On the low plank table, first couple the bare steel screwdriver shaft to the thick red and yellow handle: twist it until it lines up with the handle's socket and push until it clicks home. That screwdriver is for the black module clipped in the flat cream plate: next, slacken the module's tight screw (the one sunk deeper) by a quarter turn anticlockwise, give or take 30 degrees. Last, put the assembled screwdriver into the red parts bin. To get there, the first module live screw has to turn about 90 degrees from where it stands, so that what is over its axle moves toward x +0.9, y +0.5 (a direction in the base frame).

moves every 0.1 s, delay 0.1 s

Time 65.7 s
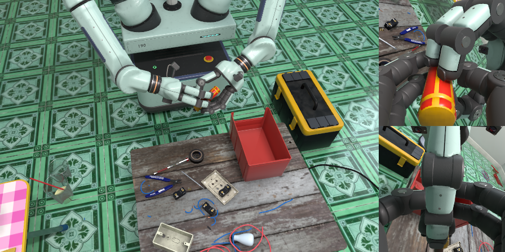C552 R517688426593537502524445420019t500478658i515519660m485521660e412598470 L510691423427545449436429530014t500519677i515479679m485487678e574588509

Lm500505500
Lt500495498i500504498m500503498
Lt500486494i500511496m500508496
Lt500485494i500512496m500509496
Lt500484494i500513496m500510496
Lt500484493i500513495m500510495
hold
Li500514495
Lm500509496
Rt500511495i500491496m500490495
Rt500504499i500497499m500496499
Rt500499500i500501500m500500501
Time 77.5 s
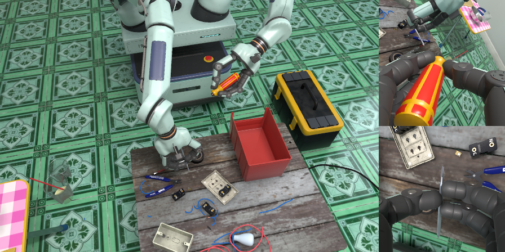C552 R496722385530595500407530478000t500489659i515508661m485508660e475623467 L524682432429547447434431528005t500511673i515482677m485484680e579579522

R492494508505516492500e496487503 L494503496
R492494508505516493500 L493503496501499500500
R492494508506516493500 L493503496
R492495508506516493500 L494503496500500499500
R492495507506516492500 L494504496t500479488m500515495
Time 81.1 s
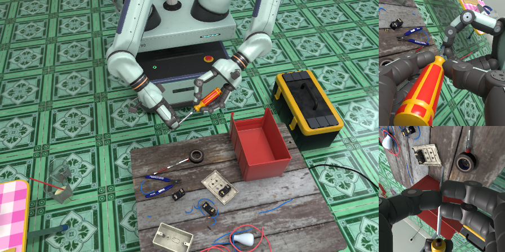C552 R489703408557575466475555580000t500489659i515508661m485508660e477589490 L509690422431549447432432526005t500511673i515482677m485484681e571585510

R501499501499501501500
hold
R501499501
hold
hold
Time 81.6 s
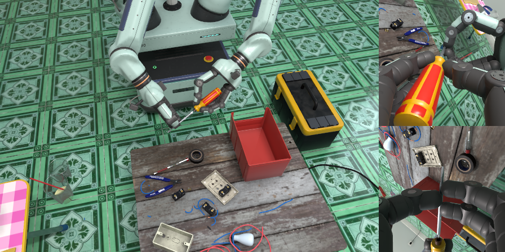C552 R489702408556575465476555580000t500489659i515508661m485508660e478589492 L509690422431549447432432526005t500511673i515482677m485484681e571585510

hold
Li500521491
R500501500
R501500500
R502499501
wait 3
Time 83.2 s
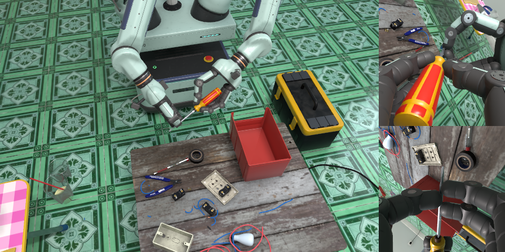C552 R491702409556575465476555580000t500489659i515508661m485508660e478588493 L509690422431549447432432526005t500511673i515482677m485484681e571585510

R501499501
hold
hold
hold
R501499501 L500499500502499502500
R502498502 L501499500505497504500
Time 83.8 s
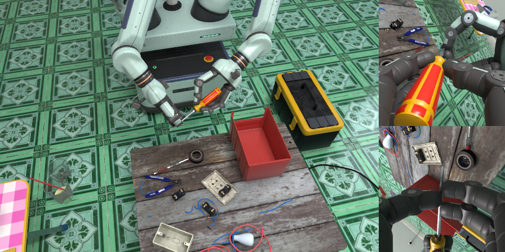C552 R491702410556575465476555580000t500489659i515508661m485508660e478588493 L509690422431549447432431525005t500511673i515482677m485484681e571585510

R504498502 L501499499508496505500
R504498502 L500499498510495506500
R504498503 L500499498512494507500
R504497503 L501499499512494508500
R505497503 L501499499511494508500
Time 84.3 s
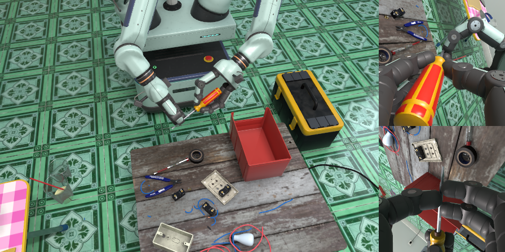C552 R493700411556575465476555580000t500489659i515508661m485508660e479587495 L510690422429550450440420505005t500511673i515482677m485484681e571585510

R505498503 L501500498511495507500
R505498503 L500500498512495507500
R505498503 L500499499512494507500
R504497503 L501499499511494507500
R504497503 L501499498511495507500
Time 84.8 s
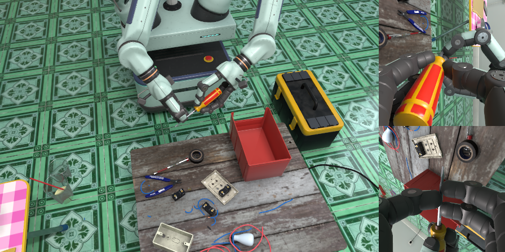C552 R496699413556575465476555580000t500489659i515508661m485508660e481586497 L510690421428551453452414481005t500511673i515482677m485484681e569585509

R505498503 L501500498511495507500t500478487i500522490
R505498504 L501500499511494507500
R504498503e505501504 L501500499509495506500
R502499502 L500499499506497504500
L500500499503499502500
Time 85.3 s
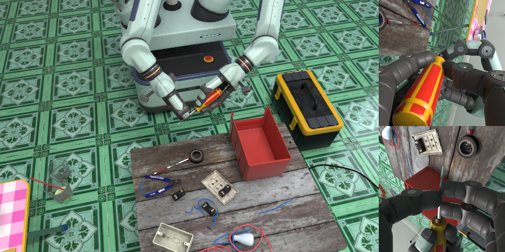C552 R498698414556575465476555580000t500489659i515508661m485508660e483586500 L510690421426551456464415462005t500510673i515482677m485484681e568586508

hold
hold
hold
R502499501
R503498502
R503498503
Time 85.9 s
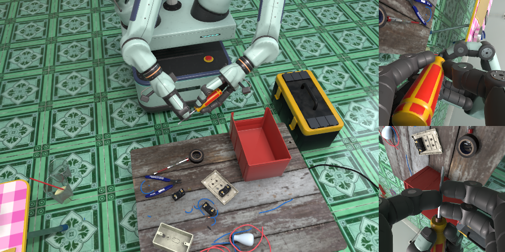C552 R499698414556575465476555580000t500489659i515508661m485508660e483586500 L510690421425550456465415461005t500510673i515482677m485484681e568586507

R504498503
R505498503
R506497503
R506497504
R506497504
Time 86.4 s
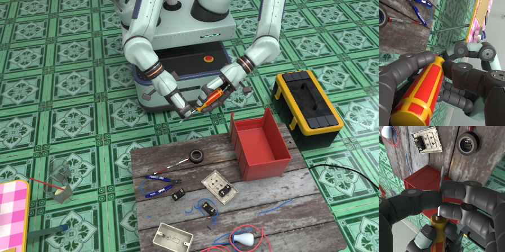C552 R500698415555575465476555580000t500489659i515508661m485508660e484585502 L511690421426551456465415461005t500510672i515482677m485484681e568586508

R506497504
hold
L496501498
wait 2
R504498502
R502499501
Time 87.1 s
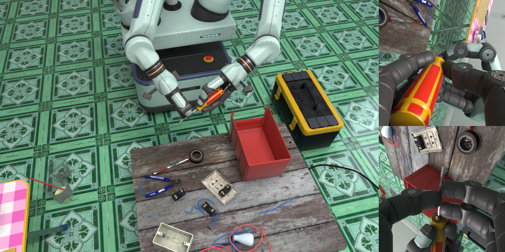C552 R500697415555575465476555580000t500489659i515508661m485508660e484585502 L511689421426551457465415461005t500510672i515481677m485484681e568586508

R501500500
R500500499
R498500499
R497501498
R497502498
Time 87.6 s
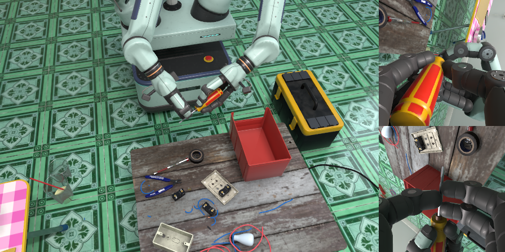C552 R499698414556575465476555580000t500489659i515508661m485508660e483585500 L510690421426551456465415461005t500510672i515481677m485484681e568586507

R497502498
hold
hold
hold
L500499501497501498500
R500499500 L500499501493503495500
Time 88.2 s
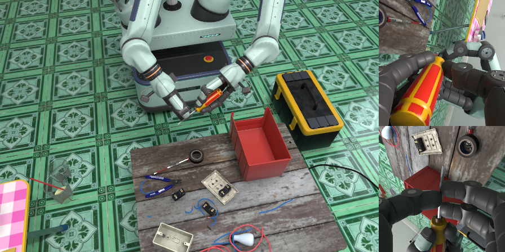C552 R498698414556575465476555580000t500489659i515508661m485508660e482586499 L510690421426550456465415462005t500510672i515481677m485484681e568586508

R501499501 L499499501491504494500
L499500501491504495500
R502499502 L500500501495503497500
R503498502
R504498502
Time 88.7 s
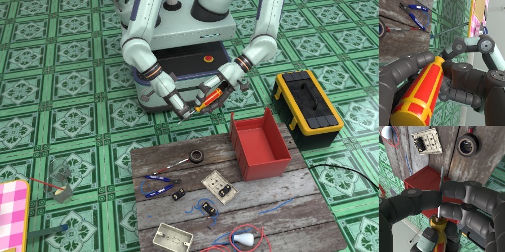C552 R499698415556575465476555580000t500489659i515508661m485508660e483585500 L510690421427551454456414475005t500510672i515481677m485484681e569586508

R505498503
R505498503
R506497504
R507497504 Lt500480488i500523489m500516494
R507497504
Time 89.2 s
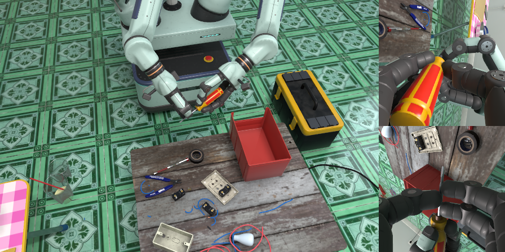C552 R500697415555575465476555580000t500489659i515508661m485508660e483585502 L511689422427551454456414475005t500510672i515482677m485484681e569585509

R507497503
R506497503
hold
hold
R504499502
R502499501
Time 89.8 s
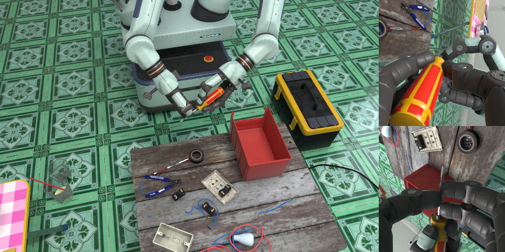C552 R500697415555575464476555580000t500489659i515508661m485508660e483585502 L511689422427551454456414475004t500510672i515482677m485484680e569585509

R500500500
R499501499
R498501499
R497502498
R497502498
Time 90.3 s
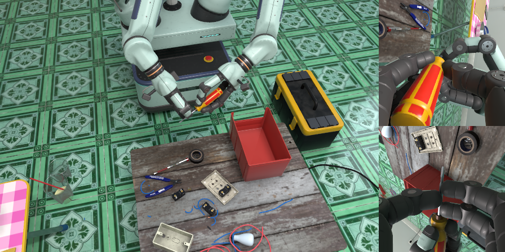C552 R499698415556575465476555580000t500489659i515508661m485508660e482585501 L510690421427551454456414475005t500510672i515482677m485484681e569586509

R496502497
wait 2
R498501499
hold
Rt500511493i500491494m500491494
Rt500505502i500496502m500497502
Rt500478519i500525519m500525519
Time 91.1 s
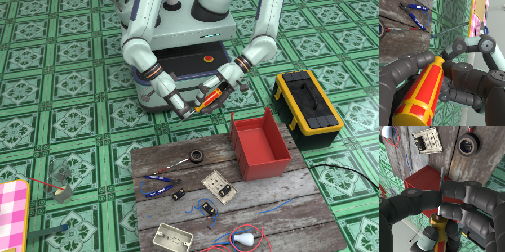C552 R499698414556575465476555580000t500489659i515508661m485508661e482585500 L510690421427551454456414475005t500510672i515482677m485484681e569586508

Rt500447523i500562521m500553523
Rt500433515i500573512m500566514
Rt500444500i500554499m500552502
Rt500467494i500528495m500533495
Rm500518495
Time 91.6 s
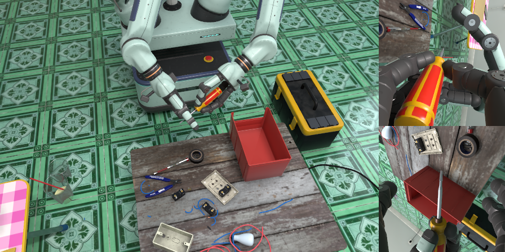C552 R498698414556575465476555580147t500414679i515586680m485582681e482586499 L510690421427551454456414475005t500510672i515482677m485484681e569586508

Rt500493497i500505498
Rt500500499i500500499m500502498 L501499501
R498501499t500504500i500496500m500496500 L504497503
R496502497t500508500i500492500m500492500 L510494507
R493504495t500510500i500490500m500490500 L518489513
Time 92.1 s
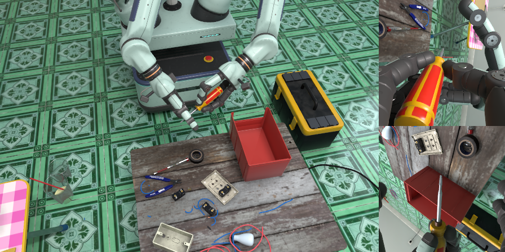C552 R497699413556575465476555580149t500413677i515585679m485585678e481586499 L512688422427551454456414475005t500510672i515482677m485484681e570584510

R492506493t500510500i500490500m500490500 L524484518
R496508489500499502500t500509500i500490500m500490500e504511490 L525482519498501499500
R502510485500498504500t500507500i500490500m500490500 L523485518497502497500
R510512482500498506500t500506500i500490500m500489500 L517489514494504495500
R516513479500497507500t500506500i500490500m500489500 L509493509491505492500
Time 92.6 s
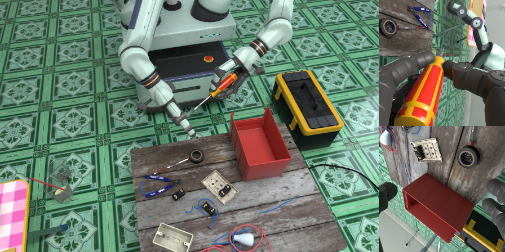C552 R497704407553578467471554579118t500427677i515568679m485568678e484592494 L524681432428551453452415481005t500510672i515482677m485484681e576577522

R520514477500497507500t500507500i500490500m500489500 L505496506489506491500
R519514477500497508500t500507500i500490500m500489500 L503497505488507490500
R520514477500497508500t500508500i500489500m500489500 L504498504487507490500
R520513477499497508500t500508500i500489500m500489500e518530494 L502498504487507490500
R520514477499496508500t500508500i500489500m500489500e516532493 L503498504488507489500
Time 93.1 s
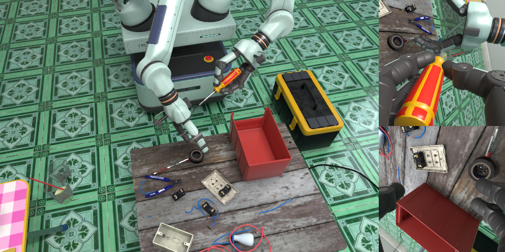C552 R508712394543585470458548577090t500439677i515552679m485551678e493606489 L526679434432553450436423507005t500510672i515482677m485484681e577575527

R521514478499496508500t500509500i500489500m500488500e514532492 L503497505488507489500
R520514477500497507500t500509500i500489500m500488500 L502498505487507490500
R520514476500497507500t500509500i500489500m500488500 L503498504487506490500
R520514476499497508500t500509500i500488500m500488500 L503498504488506490500
R520513478499497508500t500510499i500488499m500489499 L503498505488507490500
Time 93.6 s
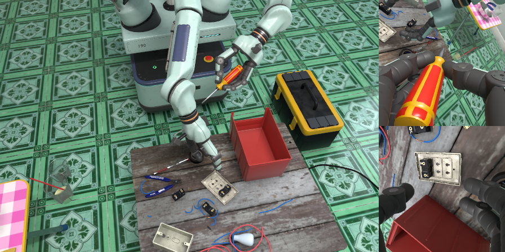C552 R518720382531591474446540574060t500452677i515535679m485533678e498625483 L528678436436553445425442531005t500510672i515482677m485484681e579573531

R519513479499497507500t500511499i500488499m500494499 L503498505488507490500
R517512480499497506500t500511500i500494500m500495500 L503498504488506490500
R514509484499497504500t500511500i500495500m500496500 L502498504488506491500
R510507489499498503500t500511500m500496500 L502498504489506491500
R505503494t500501500m500499500 L502498503491505493500
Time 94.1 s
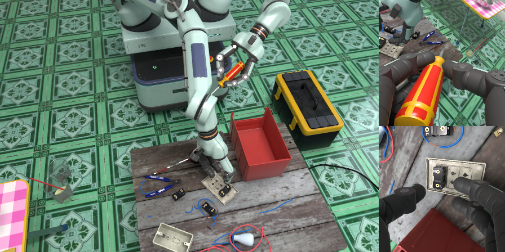C552 R526726372522594475438534571032t500469677i515524678m485524678e494641475 L530677439439552441421465551005t500510672i515482677m485484681e580572535

Rt500507498i500493498m500493498 L501499503494503495500
R500500499t500502500i500499500m500499500
R500500500500500500500t500504500 L500499500499501499500
Rt500501500i500501500m500500501
Rt500510497i500493498m500493498
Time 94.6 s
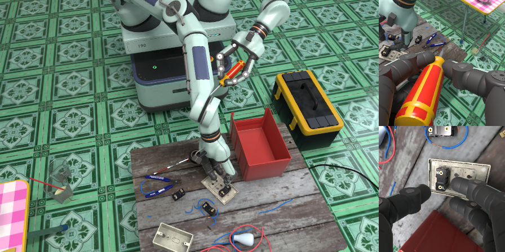C552 R527726372522594474438534571025t500474676i515522678m485522678e494642475 L530677439439551440422472555005t500510672i515482677m485484681e581572536

R500500500t500501500i500501500m500501500
R502507498t500499501i500503501
R505517496501500501500
R505522495t500499501m500502501
R505521495
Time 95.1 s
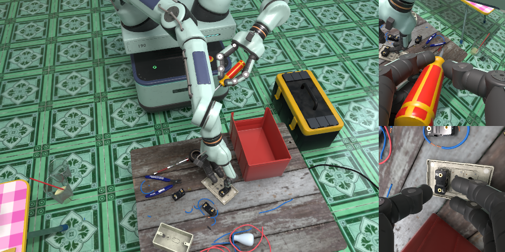C552 R528732371521595476438532571025t500475676i515522678m485523678e491649472 L530677439439551440422472555005t500510672i515482677m485484681e581572536

R504517495
R503515496
R503510496
R503509498
R502506498
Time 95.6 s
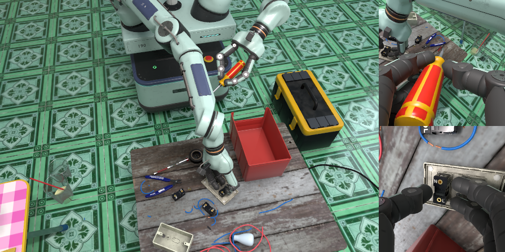C552 R530739369521595475438532571025t500476677i515523678m485523678e486657468 L530677439439551440422472555005t500510672i515482677m485484681e581572536

R501503499
R499501500
R498500502501500500500
R496499505502500502500
R493499508503500503500
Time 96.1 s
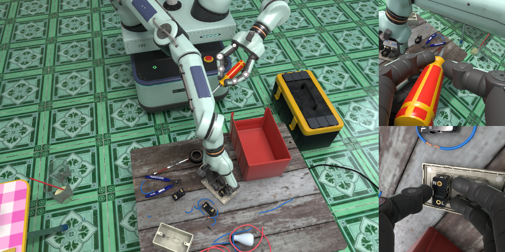C552 R529740369520595477438531572025t500475677i515523678m485523678e486658468 L530677439439551440422472555005t500510672i515482677m485484681e581572536

R491498510504500503500
R490498512505500504500
R489498512505500504500
R488498512505500505500
R490498512504500504500
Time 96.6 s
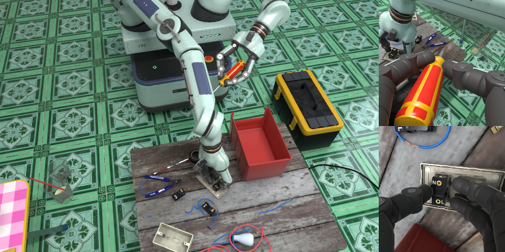C552 R523739376513598485436519574025t500475677i515523678m485523678e488654470 L530677439439551440422472555005t500510672i515482677m485484681e581572536

R492499511504500504500
R494499508503500503500
R496500504502500502500
R499500501
R502501498
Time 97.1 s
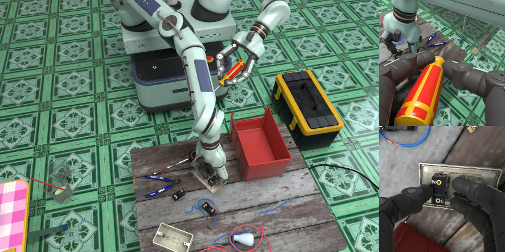C552 R521739379509599489435515575025t500475677i515523678m485523678e489653470 L530677439439551440422472555005t500510672i515482677m485484681e581572536

R503502497
R502504498
R501504499
R500504499
hold
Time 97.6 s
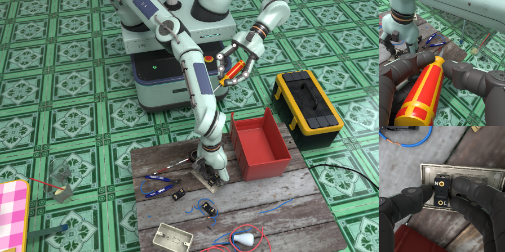C552 R522741378509599489435514575025t500475677i515523678m485523678e487656468 L530677439439551440422472555005t500510672i515482677m485484681e581572536

hold
Rt500501500i500499500m500499500
Rt500505500i500496500m500496500
Rt500505500i500495500m500495500
Rt500501500i500495500m500495500
Rt500503499i500498499m500498499
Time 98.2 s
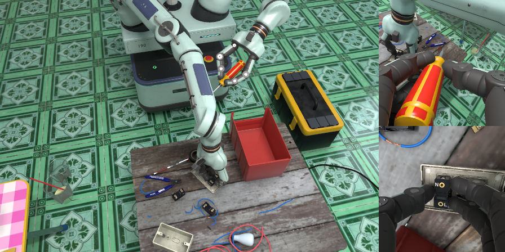C552 R522741378509599489435514575019t500478677i515519678m485519678e486656468 L530677439439551440422472555005t500510672i515482677m485484681e581572536

Rt500513495i500492497m500492497
Rt500523490i500486494m500486494
Rt500525489i500482493m500482493
R500500500
Rt500524489i500482493m500481493
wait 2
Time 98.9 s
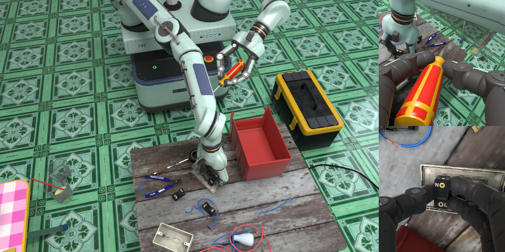C552 R522741378509599489435514575015t500481676i515519678m485519678e486657468 L530677439439551440422472555005t500510672i515482677m485484681e581572536

R500497500 L499500500
R500492500 L499501499
R500485500 L497502498
R500480500 L496502497
R499475500e504488503 L494503496e495501493
R498472500500500499500 L493504495
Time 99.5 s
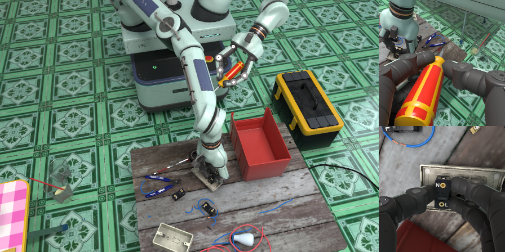C552 R522734378509599489435515575015t500482676i515519678m485519678e488651470 L529678438439551440422472555005t500510672i515482677m485484681e580572533

R494475503500501497500 L493504496
R491480506499501495500 L494503496
R488484507498502494500 L495503496
R486487509498503493500 L496503497
R484490511498503492500t500522490i500480492m500480492 L496503497
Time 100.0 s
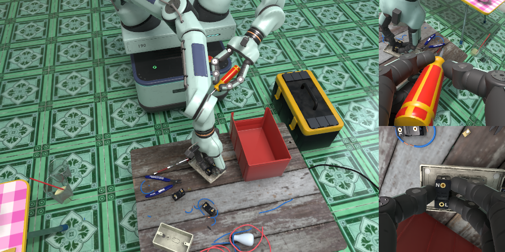C552 R517723380517597486439522576015t500482676i515519678m485519678e495635477 L525680436439551440422472556005t500510672i515482677m485484681e579574530

R483491512498503492500 L496503497
R481490513498503490500 L495503497
R478489515497504488500 L495502496
R474489517496505487500e490464508 L494503495
R472488520496505485500e483463505 L493504495
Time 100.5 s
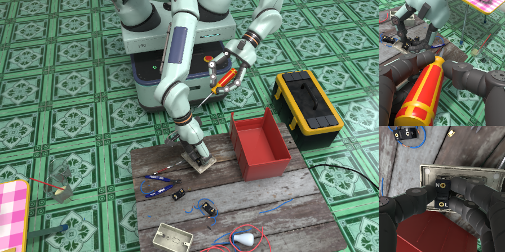C552 R507717387535591479450537578015t500482676i515519678m485519678e494617483 L523682434439551440422472556005t500510672i515482677m485484681e578575527

R469487522496505484500e475462501 L492504495
R468486522496506483500e468464497 L492504495
R469487521496506483500e465470494 L493505495
R470487521496505484500e463475492 L493505495
R476487521496504485500e466480493 L493504494
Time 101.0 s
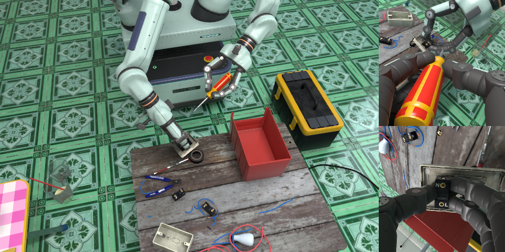C552 R492710399558574466473557578015t500482676i515519678m485519678e477598483 L519684431439551440422472555005t500510672i515482677m485484681e576577522

R485487519497503488500 L493504495
R496488517498502492500 L493504495
R506488515 L494503496
R511491512501500498500 L496502497
R510493508 L498502498
